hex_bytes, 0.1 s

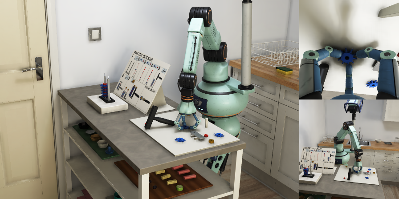R 190 847 1966, 0 100 0, 17 1 -99, 40, tips 0 -29 132, 24 14 131, -24 14 131. Base. Camera 1717, 0 33 94, 100 -1 0

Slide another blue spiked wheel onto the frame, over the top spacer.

7EE7EB766800800800D2A800800800800800800800800800800800800
